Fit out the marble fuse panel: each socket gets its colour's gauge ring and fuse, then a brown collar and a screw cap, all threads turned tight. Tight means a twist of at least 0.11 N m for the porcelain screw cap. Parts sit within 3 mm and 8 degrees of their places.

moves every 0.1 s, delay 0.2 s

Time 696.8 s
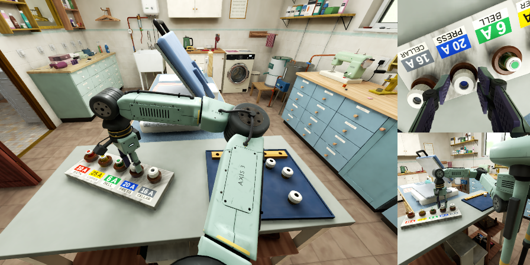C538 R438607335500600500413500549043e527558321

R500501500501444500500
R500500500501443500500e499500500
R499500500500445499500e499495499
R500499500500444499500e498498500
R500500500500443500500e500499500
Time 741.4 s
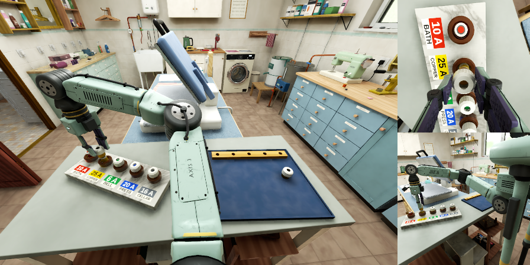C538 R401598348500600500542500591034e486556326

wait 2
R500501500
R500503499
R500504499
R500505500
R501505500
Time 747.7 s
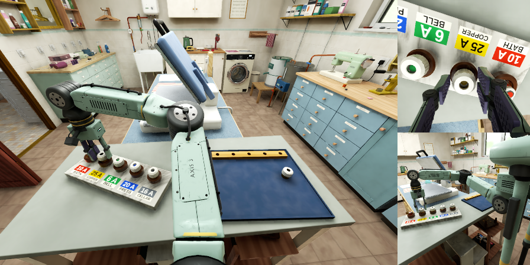C538 R401606348500600500401500486043e488559327

R500500500500445500500e499507502
R500500500500445500500
R500500500500445500500e499505501
R500500500500444500500
R500500500501445500500
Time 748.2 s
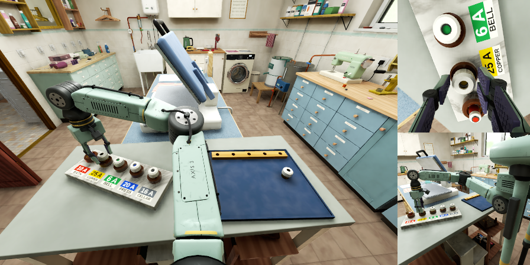C538 R401606348500600500467500405043e488563328

R500501500500444500500e499505501
R500501500500444499500
R500500500500445500500
R499500500500445500500e499499500
R500500500500445500500e502490498
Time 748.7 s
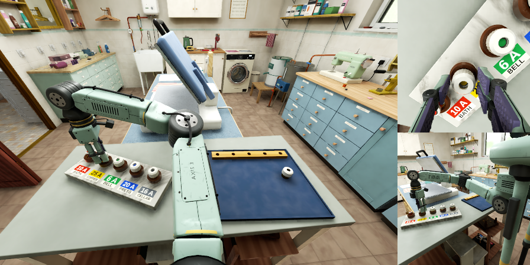C538 R401606348500600500562500422043e487566329

R500499500500444500500
R501500500500444500500e500504501
R500500500500444500500
R500500500500444500500e499505501
R500500499500444500500e501496499
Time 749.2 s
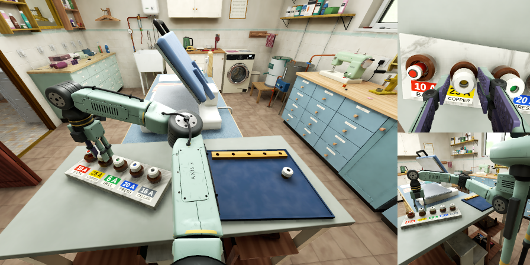C538 R401606348500600500600500500043e487566329

R500500500500444500500e502490498
R500499500500448500486
R500500500500462500500
R500501500500478500500e500500500
R500500501500491500500
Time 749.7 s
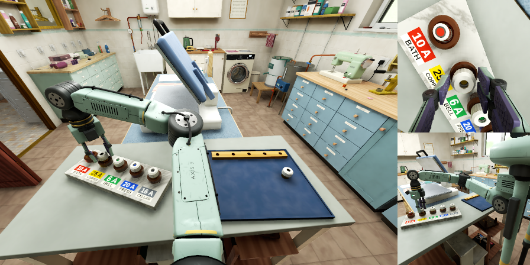C538 R401606348500600500557500583042e487566329

hold
hold
R500500500500501500494
hold
hold
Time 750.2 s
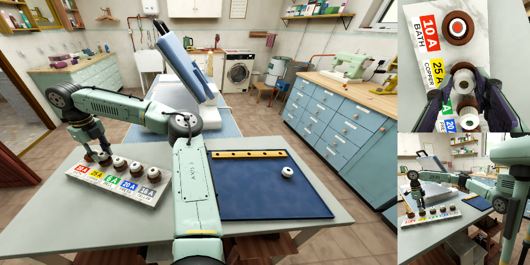C538 R401606348500600500546500589034e487565329

R500500500500523500500
R500500500500545500500e501496499
R500500500500556500500
R500500500500557500500e502492498
R500500500500558500500
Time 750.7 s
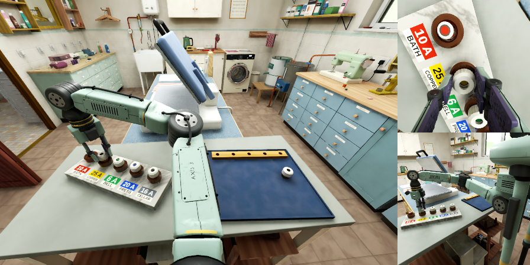C538 R401606348500600500584500555034e488564328

R500500500500557500500e502491498
R500500500500557500500
R500500500500557500500e502490497
R500500500500556500500
R500500500500557500500e502491497
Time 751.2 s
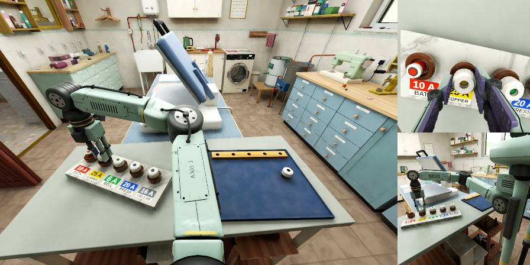C538 R401607348500600500590500457034e488560327

R500500500500557500500
R500500499501556500500e501490497
R500500499500558500500
R500500499500556500500e501488496
R500500499500556500500e500494498
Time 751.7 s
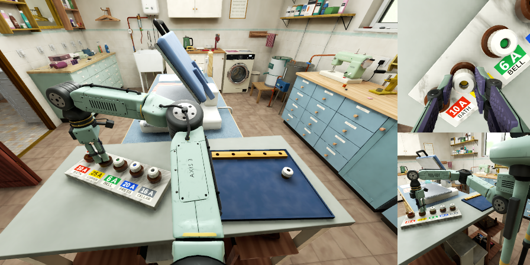C538 R401607348500600500518500402034e488555326

R500500499500556500500
R500500499500557500500
R500500499500557500500
R500500499500557500500e499505502
R500500499500557500500
